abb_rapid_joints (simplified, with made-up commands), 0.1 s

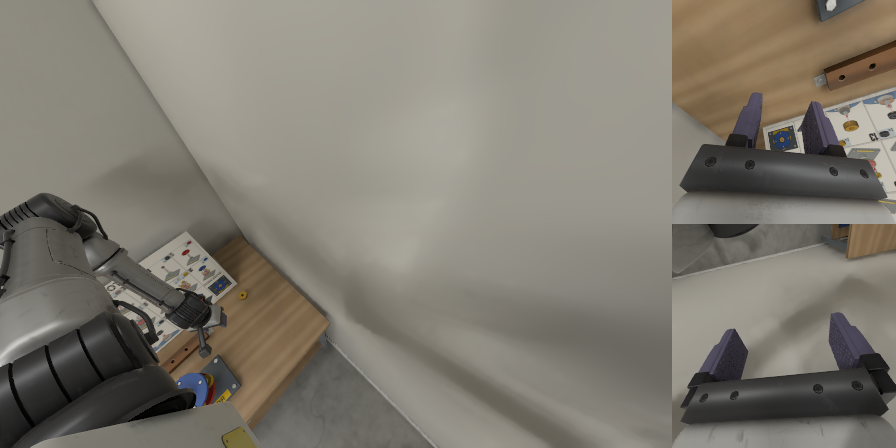R joints 151 53 -88 136 -28 96 -92, 189 -193 792, 0 0 -100, 0 100 0, 94. L joints -19 82 -67 116 8 -34 136, 55 448 140, 0 0 -100, -82 57 0, 47. Torso joints 703. Base. Camera 213 47 960, 41 37 -83, 67 -74 0
T_ROB_R: MoveAbsJ [151.0,52.6,-88.5,136.0,-28.0,96.2,-92.3], v10, fine, tool0;
T_ROB_R: g_MoveTo 94.0;
T_ROB_L: MoveAbsJ [-18.9,81.8,-66.5,116.0,8.0,-33.9,135.7], v10, fine, tool0;
T_ROB_L: g_MoveTo 46.8;
Set_torso [703.2];
Set_base [0.0,0.0,0.0];

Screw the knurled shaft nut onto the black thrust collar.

T_ROB_L: MoveAbsJ [-12.6,79.6,-65.7,107.6,23.5,-30.0,127.5], v400, fine, tool0;
Set_base [-0.1,0.0,0.0];
